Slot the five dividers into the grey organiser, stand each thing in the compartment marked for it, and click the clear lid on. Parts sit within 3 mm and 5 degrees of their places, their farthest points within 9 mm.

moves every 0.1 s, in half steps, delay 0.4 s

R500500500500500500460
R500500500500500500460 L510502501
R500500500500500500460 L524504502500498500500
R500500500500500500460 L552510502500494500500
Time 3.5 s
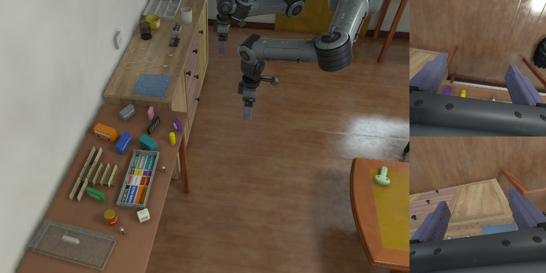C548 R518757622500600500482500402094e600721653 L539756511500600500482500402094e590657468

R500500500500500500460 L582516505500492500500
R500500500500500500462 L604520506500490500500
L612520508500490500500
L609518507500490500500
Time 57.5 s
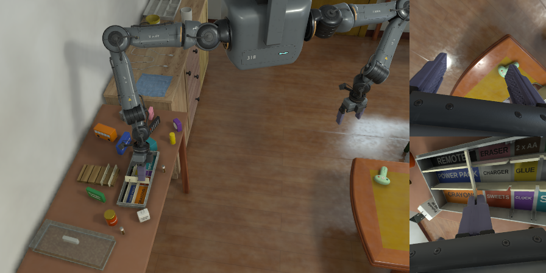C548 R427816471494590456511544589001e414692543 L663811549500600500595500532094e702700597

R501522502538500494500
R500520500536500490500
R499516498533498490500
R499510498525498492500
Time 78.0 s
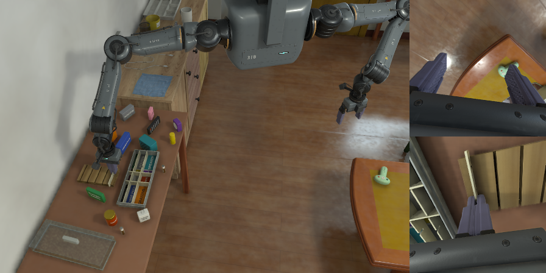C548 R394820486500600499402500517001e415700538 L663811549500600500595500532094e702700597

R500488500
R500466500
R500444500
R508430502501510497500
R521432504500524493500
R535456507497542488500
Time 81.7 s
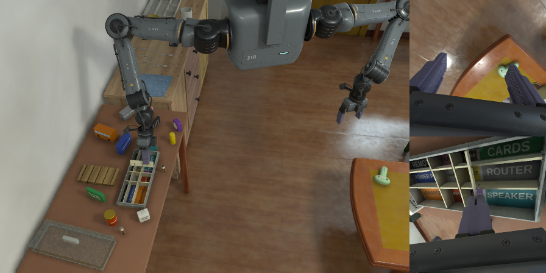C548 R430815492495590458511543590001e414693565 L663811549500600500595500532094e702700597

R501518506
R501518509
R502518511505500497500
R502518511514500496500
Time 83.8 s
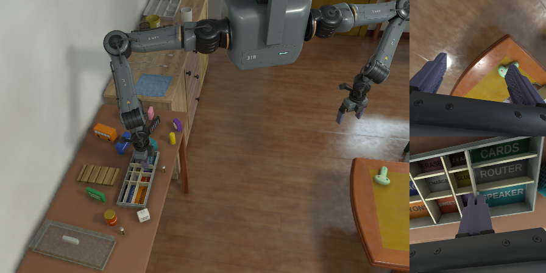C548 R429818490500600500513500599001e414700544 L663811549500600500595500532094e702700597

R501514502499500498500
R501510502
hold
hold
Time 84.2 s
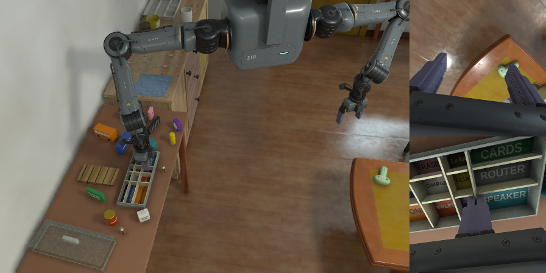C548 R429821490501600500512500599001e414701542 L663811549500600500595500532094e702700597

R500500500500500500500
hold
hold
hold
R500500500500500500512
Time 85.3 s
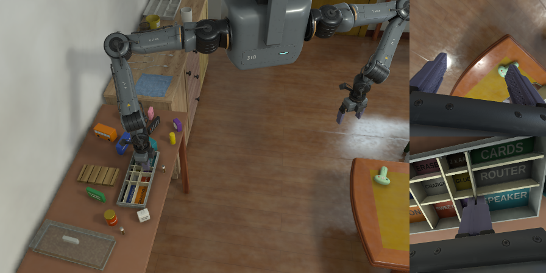C548 R429821490500600500513500599001e414701542 L663811549500600500595500532094e702700597

R501498502499500498500
R501486502
R498464501502502499500
R497440502500506500540
R489420509500508500540
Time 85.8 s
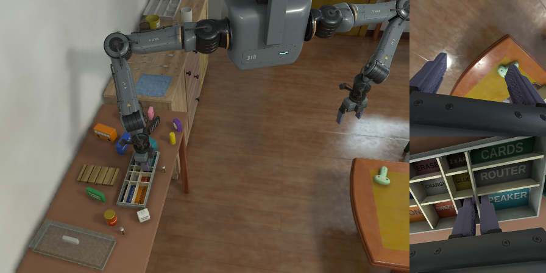C548 R429821490500600500513500599013e414701542 L663811549500600500595500532094e702700597

R471422526500510500540
R446452550500512500540
R424482573502512499540e504478581
R418496581502512499500
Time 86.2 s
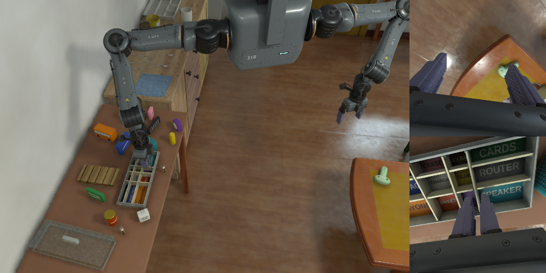C548 R429813490501600500515500599013e413698547 L663811549500600500595500532094e702700597

R415498580500512500500
R415500580501510502500
R413502581501510502500e513482553
R415500580500512500500e512490548
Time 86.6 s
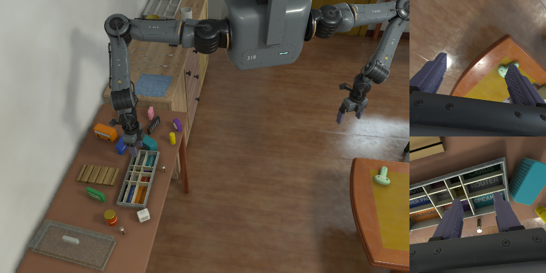C548 R418802501501600500523500597053e413693563 L663811549500600500595500532094e702700597

R415500580500512500500
R415500580501512502500
R421506575499512503500
R433522563498510501500
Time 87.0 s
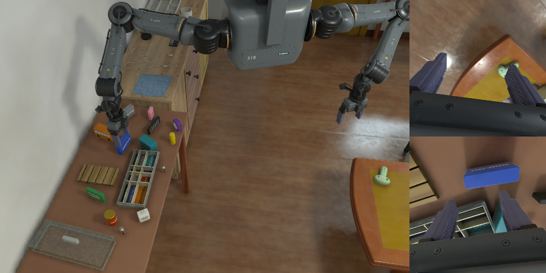C548 R399802519501600500531500595067e416688576 L663811549500600500595500532094e702700597

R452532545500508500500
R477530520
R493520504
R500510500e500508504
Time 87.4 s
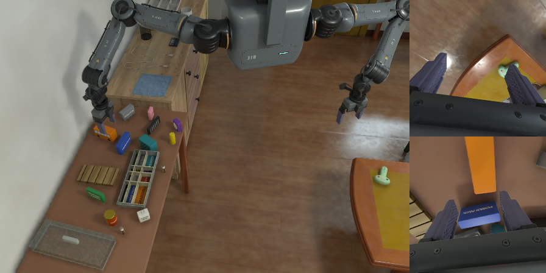C548 R381802537500600500540500592067e418686582 L663811549500600500595500532094e702700597

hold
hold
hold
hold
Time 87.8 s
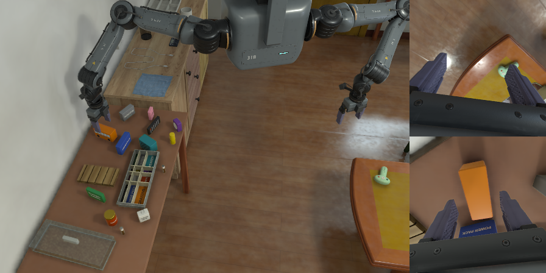C548 R375808543500600500543500590067e417689580 L663811549500600500595500532094e702700597

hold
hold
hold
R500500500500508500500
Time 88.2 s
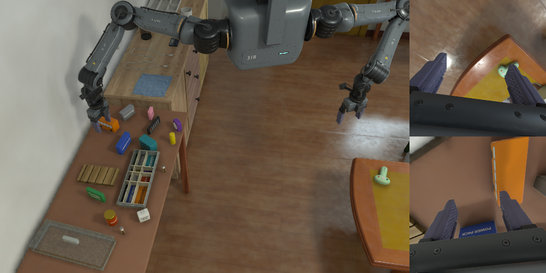C548 R375809543500600500543500590067e417690581 L663811549500600500595500532094e702700597

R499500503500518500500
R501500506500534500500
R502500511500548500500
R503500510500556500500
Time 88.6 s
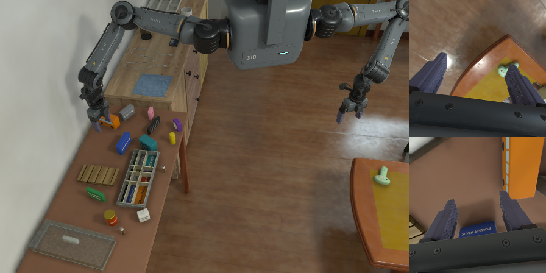C548 R375809543500600500543500590067e417690581 L663811549500600500595500532094e702700597

R502500508500560500500
R501500509500562500500e507522524
R502500511500562500500e508524521
R502500511500562500500e508522521
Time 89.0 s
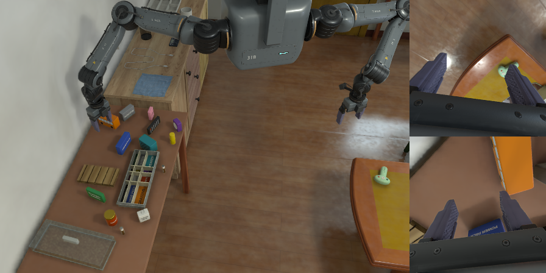C548 R375809544500600500564500577067e418691583 L663811549500600500595500532094e702700597

R502500508500560500500
R501502509500560500500
R502502511500560500500
R502500511500562500500
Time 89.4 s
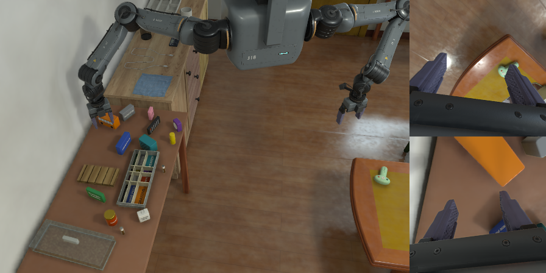C548 R375809547500600500592500539067e419695588 L663811549500600500595500532094e702700597

R503498510499562498500
R502500508500560500500
R501500509502560499500e507528512
R502500511502560499500e511524514
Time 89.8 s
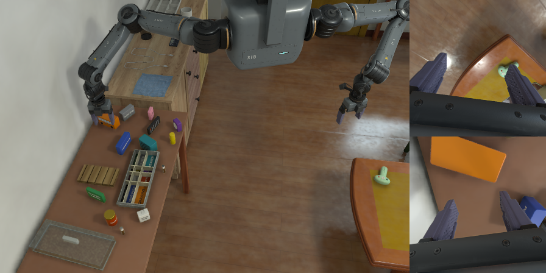C548 R376809549499600500600501493067e421699592 L663811549500600500595500532094e702700597

R502500511500562500500e512520516
R502500511500562500500
R501500509500560500500e505508509
R501500509500560500500e504496507
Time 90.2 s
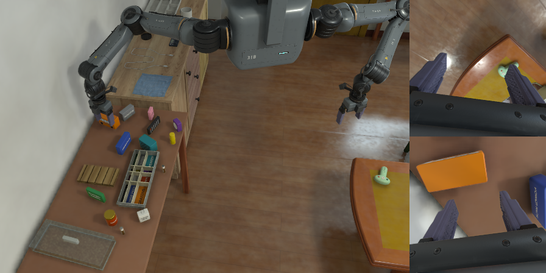C548 R376809551500600500586500448067e423704595 L663811549500600500595500532094e702700597

R502500511500562500500
R503500510500562500500e505502509
R503502510500560500500e504496507
R502500511500560500500e504502507
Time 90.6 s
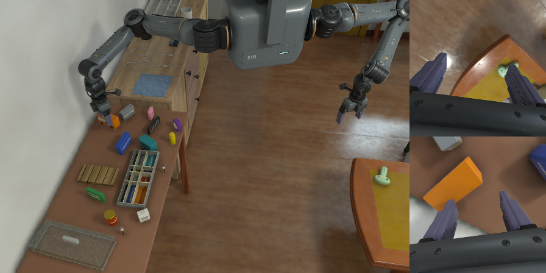C548 R377809553500600500553500415067e425708598 L663811549500600500595500532094e702700597

R502500511500560500500e509514511
R501500509500560500500
R501500509500554500500
R500500504500538500500e502498503
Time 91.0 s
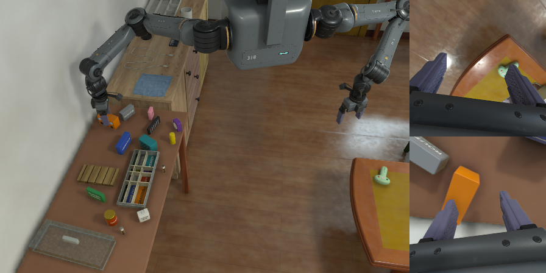C548 R377809555500600500508500400067e426707600 L663811549500600500595500532094e702700597

R502500503500524500500e497488499
R501500502500512500500
R500500500
hold
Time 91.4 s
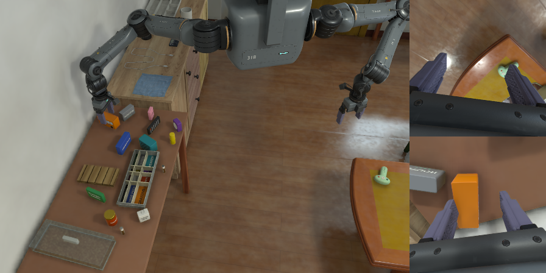C548 R377809557500600500464500407067e427711602 L663811549500600500595500532094e702700597

hold
hold
R499500505
R495502512
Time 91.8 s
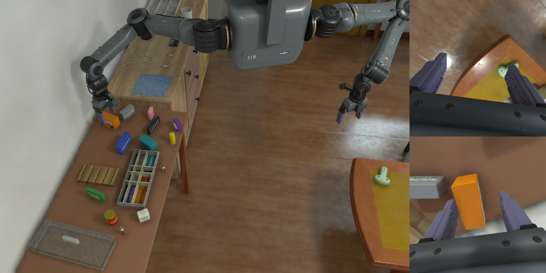C548 R377809558500600500453500411067e427709602 L663811549500600500595500532094e702700597

R490504522
R487508529
R491518524
R496528514
R498526504
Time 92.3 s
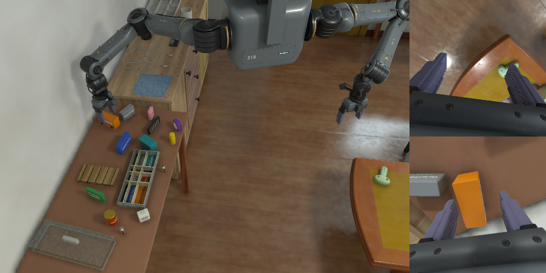C548 R377809559500600500454500411067e427709602 L663811549500600500595500532094e702700597

R498520501500500500471
R500514500
R500508500
hold
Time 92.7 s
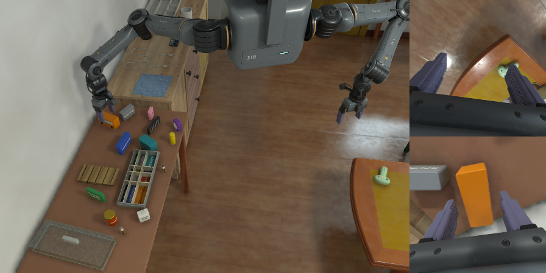C548 R375814564500600500454500411067e428710602 L663811549500600500595500532094e702700597

R500500500
hold
hold
hold
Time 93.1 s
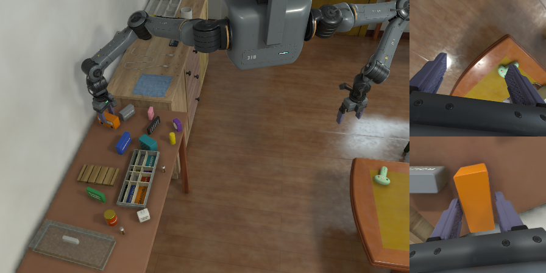C548 R375816564500600500454500411046e428712601 L663811549500600500595500532094e702700597

hold
R500496500
R500486500
R500466500
R499444498500498500500
R502422492498484501500e500438512
R510414478500468500500e499422503
R527438444500458500500e490446487 Le501500497
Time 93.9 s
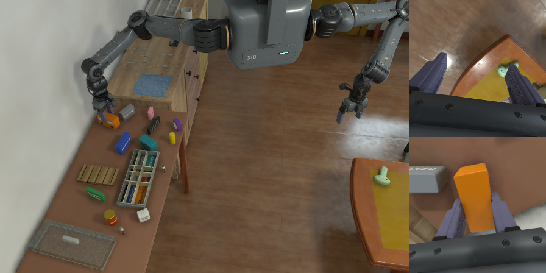C548 R375815564500600500454500411042e428711602 L663811549500600500595500532094e702700597

R542472410500452500500
R550492396500450500500
R552498395499450498500
R552498395499448498500
